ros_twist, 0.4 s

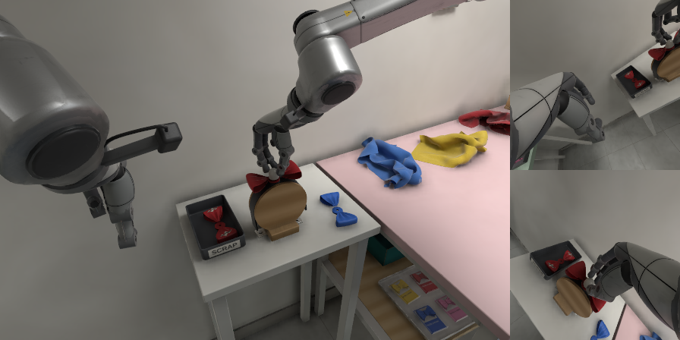R 601 -97 169, 1 -1 -100, 97 26 0, 10, tips 16 37 134, 26 66 135, 7 60 135, -11 43 71. L 506 188 237, 0 0 -100, -100 7 0, 19, tips 16 -26 122, 17 -75 123, 7 -47 80, -11 -43 71. Base. Camera 145 166 520, 75 -36 -56, -48 -88 -7

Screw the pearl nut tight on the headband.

right_twist: {linear: {x: 0.000, y: 0.000, z: 0.000}, angular: {x: 0.00, y: 0.00, z: 0.00}}
right_gripper: {position: 0.000}
right_thumb: {thumb_x: 0.003, thumb_y: 0.018, thumb_z: -0.006}
right_index: {index_x: -0.003, index_y: -0.004, index_z: -0.002}
right_middle: {middle_x: 0.000, middle_y: -0.006, middle_z: -0.005}
right_ring: {ring_x: 0.000, ring_y: 0.000, ring_z: 0.000}
left_twist: {linear: {x: 0.000, y: 0.000, z: 0.000}, angular: {x: 0.00, y: 0.00, z: 0.00}}
left_gripper: {position: 0.019}
left_thumb: {thumb_x: 0.000, thumb_y: 0.000, thumb_z: 0.000}
left_index: {index_x: 0.000, index_y: 0.000, index_z: 0.000}
left_middle: {middle_x: 0.000, middle_y: 0.000, middle_z: 0.000}
left_ring: {ring_x: 0.000, ring_y: 0.000, ring_z: 0.000}
cmd_vel: {linear: {x: 0.000, y: 0.000}, angular: {z: 0.000}}
